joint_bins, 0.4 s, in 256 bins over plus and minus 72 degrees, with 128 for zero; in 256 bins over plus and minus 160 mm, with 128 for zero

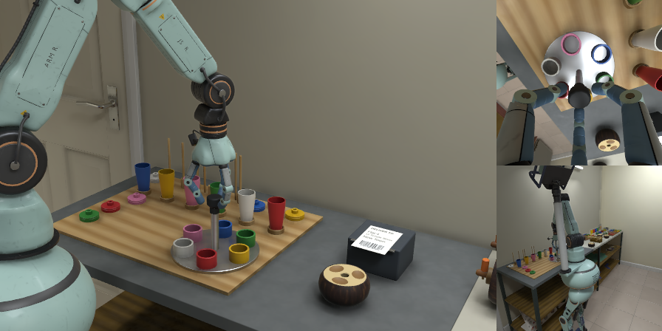R joints 25 20 120 4 36 24, 374 -178 146, 1 0 -100, 62 -79 0, 44, tips 0 -30 146, 26 15 146, -26 15 147. Torso joints 317. Base. Camera -617 -914 683, 79 51 -35, 55 -84 1

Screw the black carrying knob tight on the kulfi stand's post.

128 128 128 127 128 78 39 128 137 127 120 124 128 135 124 128 128 128 128 128
